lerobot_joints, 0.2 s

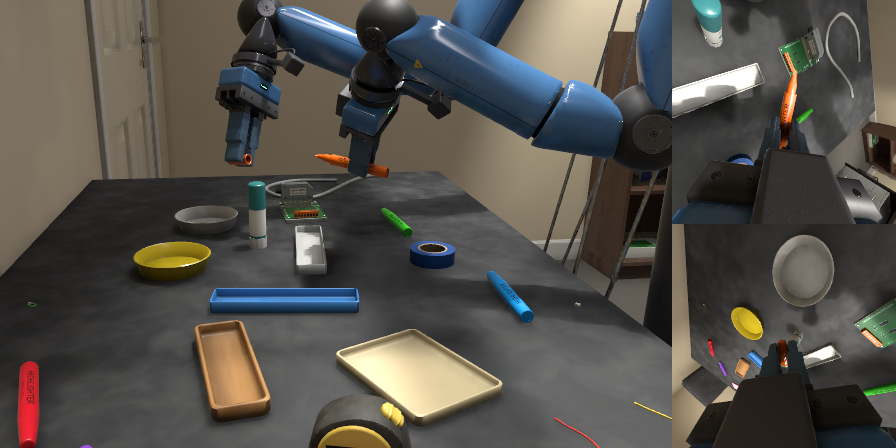R joints -2 21 90 24 -98 48, 595 -107 125, 18 41 -89, -60 -68 -43, 14. L joints -26 4 111 27 -98 2, 418 -59 122, 3 -52 -85, -53 -73 43, 14. Torso joints 663. Base. Camera 576 853 316, -12 -95 -30, -99 13 1
{"right_j1.pos": -1.9, "right_j2.pos": 21.3, "right_j3.pos": 90.2, "right_j4.pos": 24.3, "right_j5.pos": -98.4, "right_j6.pos": 48.0, "right_grip.pos": 15, "left_j1.pos": -25.6, "left_j2.pos": 4.3, "left_j3.pos": 111.5, "left_j4.pos": 27.3, "left_j5.pos": -98.1, "left_j6.pos": 2.4, "left_grip.pos": 15, "t1.pos": 662.7, "forward.pos": 0.0, "left.pos": 0.0, "turn_left.pos": 0.0}

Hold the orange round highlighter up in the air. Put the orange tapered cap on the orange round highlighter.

{"right_j1.pos": -0.4, "right_j2.pos": 16.2, "right_j3.pos": 97.4, "right_j4.pos": 33.0, "right_j5.pos": -97.0, "right_j6.pos": 31.6, "right_grip.pos": 0, "left_j1.pos": -19.9, "left_j2.pos": 4.4, "left_j3.pos": 112.4, "left_j4.pos": 34.9, "left_j5.pos": -98.1, "left_j6.pos": 14.7, "left_grip.pos": 0, "t1.pos": 662.7, "forward.pos": 0.0, "left.pos": 0.0, "turn_left.pos": 0.0}
